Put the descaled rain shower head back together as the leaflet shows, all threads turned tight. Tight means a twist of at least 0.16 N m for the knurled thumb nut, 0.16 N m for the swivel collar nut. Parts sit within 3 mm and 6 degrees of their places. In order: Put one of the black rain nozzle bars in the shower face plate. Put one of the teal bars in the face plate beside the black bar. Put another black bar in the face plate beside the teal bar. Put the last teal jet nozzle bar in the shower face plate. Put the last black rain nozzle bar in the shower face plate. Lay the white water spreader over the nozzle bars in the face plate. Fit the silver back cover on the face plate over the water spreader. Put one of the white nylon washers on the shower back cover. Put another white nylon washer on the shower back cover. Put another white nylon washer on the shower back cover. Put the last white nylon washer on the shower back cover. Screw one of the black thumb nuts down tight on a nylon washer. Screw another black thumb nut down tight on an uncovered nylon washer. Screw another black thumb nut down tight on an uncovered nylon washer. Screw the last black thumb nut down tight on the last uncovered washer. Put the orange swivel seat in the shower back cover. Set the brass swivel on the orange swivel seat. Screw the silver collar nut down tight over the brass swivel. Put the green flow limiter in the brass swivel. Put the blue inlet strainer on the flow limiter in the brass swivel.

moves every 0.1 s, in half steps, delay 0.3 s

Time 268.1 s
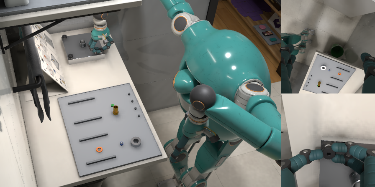C548 R473831619500600500410500456012t500484628i512514629m488513630e528739657 L557761432500600500423500436126t500575645i512426647m488426647e622731407

hold
hold
R500502500
R500504500
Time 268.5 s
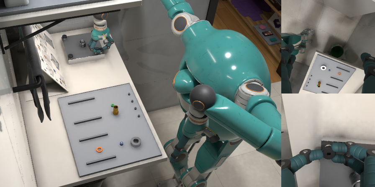C548 R473831619500600500410500456012t500484628i512514629m488513630e528739657 L557761432500600500423500436126t500575645i512426647m488426647e622731407

R499506498
hold
Rt500505499i500496499m500495498
hold
hold
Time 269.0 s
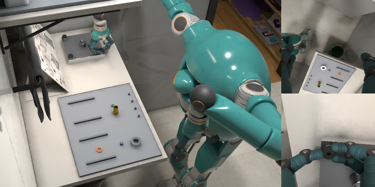C548 R473832619500600500410500456012t500484628i512513629m488513630e528740657 L557761432500600500423500436126t500575645i512426647m488426647e622731407

R500500500500514500500t500507496i500495498m500494497
R502500499500536500500t500508496
R501500497500570500500i500494498m500493497
R499500498500600500500
R499500498501614502500
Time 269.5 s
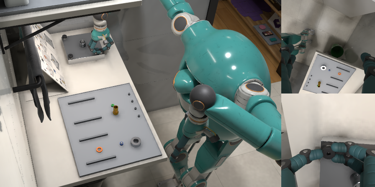C548 R473832619500600500409500459012t500484629i512513629m488512630e528740657 L557761432500600500423500436126t500575645i512426647m488426647e622731407

R499500498501616502500
R499500498500620500500
R497500499500620500500
R497502499500618500500
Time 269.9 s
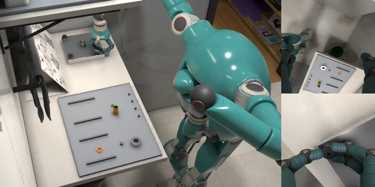C548 R473832619500600500406500533011t500484629i512513630m488512630e528739657 L557761432500600500423500436126t500575645i512426647m488426647e622731407

R497502499501618502500
R497500499500618500500
R498500501500618500500
R498502501502616499500
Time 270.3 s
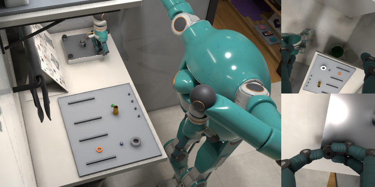C548 R473832619500600500455500589011t500484629i512513630m488512630e528740657 L557761432500600500423500436126t500575645i512426647m488426647e622731407

R498502501502616499500
R498502501500618500500
R499502503500620500500
R499500503500618500500
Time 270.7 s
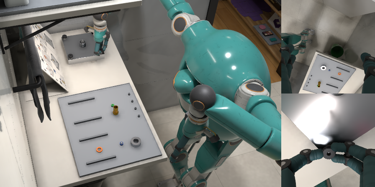C548 R473832619500600500539500592011t500484629i512513630m488512631e528740657 L557761432500600500423500436126t500575645i512426647m488426647e622731407

R499500503500618500500
R499502503503618501500
R501502502502616499500
R501502502500618500500
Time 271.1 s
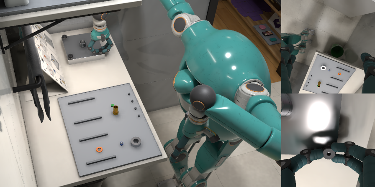C548 R473832619500600500596500529011t500484629i512513630m488512631e528740657 L557761432500600500423500436126t500575645i512426647m488426647e622731407

R501502502500618500500
R503502501500618500500
R503502501500618500500
R503502501500618500500
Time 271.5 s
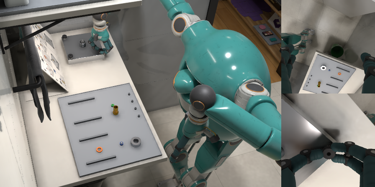C548 R472832619500600500578500437011t500484629i512513630m488512631e528740657 L557761432500600500423500436126t500575645i512426647m488426647e622731407

R502502499500618500500
R502502499500618500500
R502502499500610500500
R502502499502570499500
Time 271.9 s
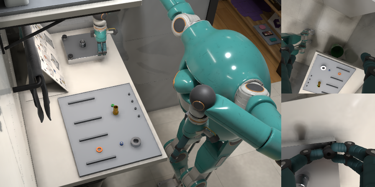C548 R473832619500600500513500401011t500484629i512513630m488512630e528740657 L557761432500600500423500436126t500575645i512426647m488426647e622731407

R502502499502526499500
hold
hold
R502502499500496500500t500506497i500496499m500494497
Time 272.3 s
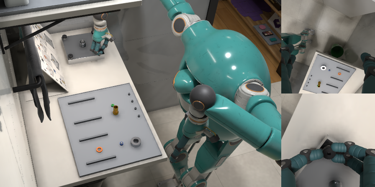C548 R473832619500600500444500417011t500484629i512513630m488512630e528739657 L557761432500600500423500436126t500575645i512426647m488426647e622731407

R502502499498494501500t500502499i500499500m500498499
R502502499498494501500t500499500i500501500m500501500
R502502499500494500500t500498500i500502500m500502500
Rt500497500i500503500m500503500
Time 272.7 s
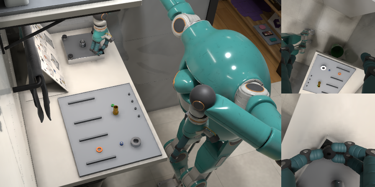C548 R473832619500600500442500418011t500484629i512513630m488512630e528740657 L557761432500600500423500436126t500575645i512426647m488426647e622731407

R500500500500494500500t500496500i500504500m500504500
R500500500500490500500t500496500i500505500m500506500
R500500500500480500500t500498500m500506500
R500500500500442500500m500503500
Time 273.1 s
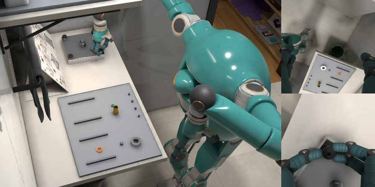C548 R473832619500600500445500416016t500482629i512515630m488515630e528739657 L557761432500600500423500436126t500575645i512426647m488426647e622731407

R498500501500404500500
R498500501500384500500m500499500
R497500499500380500500
R497500499500380500500
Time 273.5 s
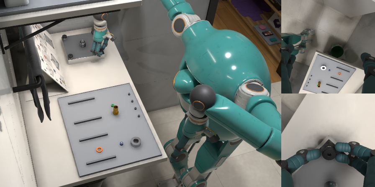C548 R473832619500600500464500407025t500479629i512520630m488521631e528739657 L557761432500600500423500436126t500575645i512426647m488426647e622731407

R498500501500382500500
R500500500499382498500
R499500498499380498500
R499500498500382500500
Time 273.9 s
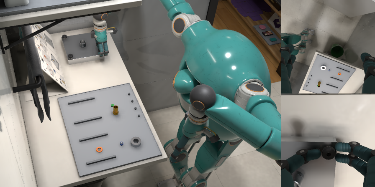C548 R473832619500600500547500412024t500479629i512520630m488520631e528740657 L557761432500600500423500436126t500575645i512426647m488426647e622731407

R497500499500382500500
R499500498500382500500
R499500498499380498500
R500500500499380498500
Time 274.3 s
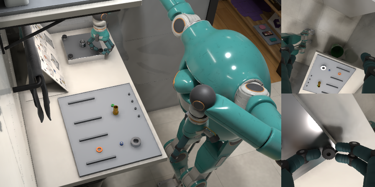C548 R473832619500600500600500491024t500479629i512520630m488520631e527740657 L557761432500600500423500436126t500575645i512426647m488426647e622731407

R502500499500382500500
R502500499498382501500
R502500499500380500500
R502500499500380500500
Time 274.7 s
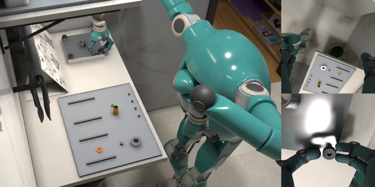C548 R472832619501600500578499563024t500479629i512520630m488520631e527741657 L557761432500600500423500436126t500575645i512426647m488426647e622731407

R502500499499380498500
R502500499499382498500
R503500501499382498500
R501500502500380500500
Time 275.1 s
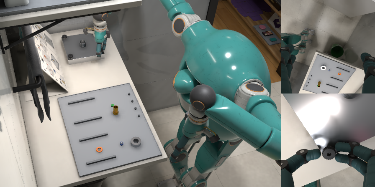C548 R473832618500600500501500600024t500479629i512520630m488520631e528740657 L557761432500600500423500436126t500575645i512426647m488426647e622731407

R501500502498380501500
R501500502499382498500
R501500502499380498500
R501500502500382500500
